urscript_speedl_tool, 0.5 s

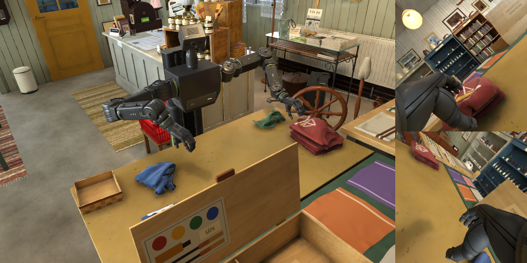R -106 694 1036, 6 100 -3, 93 -7 -36, 58, tips 13 4 105, 18 75 105, 3 75 105, -10 75 102, -23 75 92. L 473 801 1429, 27 80 -54, -36 60 71, 60, tips 13 -3 105, 17 -76 105, 3 -75 105, -11 -76 102, -23 -78 91. Base. Camera 888, -4 52 86, 100 8 0

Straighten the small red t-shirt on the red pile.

speedl(in_tool([0.108, 0.078, 0.012, -0.28, -0.05, 0.18]), a=5) # right
rq_move(67) # right
set_thumb([0.000, 0.000, 0.000]) # right
set_index([0.000, 0.000, 0.000]) # right
set_middle([0.000, 0.000, 0.000]) # right
set_ring([0.000, 0.000, 0.000]) # right
set_little([0.000, 0.002, -0.001]) # right
speedl(in_tool([0.046, -0.026, -0.038, 0.00, 0.06, 0.08]), a=5) # left
rq_move(65) # left
set_thumb([0.000, 0.000, 0.000]) # left
set_index([0.000, 0.000, 0.000]) # left
set_middle([0.000, 0.000, 0.000]) # left
set_ring([0.000, 0.000, 0.000]) # left
set_little([0.000, 0.000, 0.000]) # left
set_base([0.000, 0.000, 0.000])
